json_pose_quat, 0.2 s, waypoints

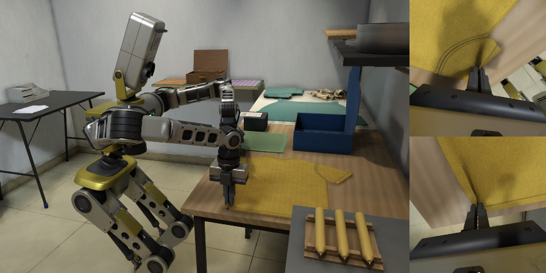R 486 -212 782, 0 0 -100, 100 0 0, 4. L 408 85 784, 0 0 -100, -85 -53 0, 4. Base. Camera 704 -1042 1307, -31 89 -34, 95 32 -4
{"right": {"position": [0.486, -0.212, 0.782], "rotation": [0.001, 0.708, 0.706, 0.001], "gripper": 0.004}, "left": {"position": [0.408, 0.085, 0.784], "rotation": [0.001, -0.875, 0.484, -0.002], "gripper": 0.004}, "base": [0.000, 0.000, 0.000]}

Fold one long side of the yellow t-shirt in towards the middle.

{"right": {"position": [0.468, -0.213, 0.783], "rotation": [-0.001, 0.709, 0.706, 0.000], "gripper": 0.001}, "left": {"position": [0.390, 0.084, 0.784], "rotation": [0.000, -0.875, 0.483, 0.000], "gripper": 0.002}}
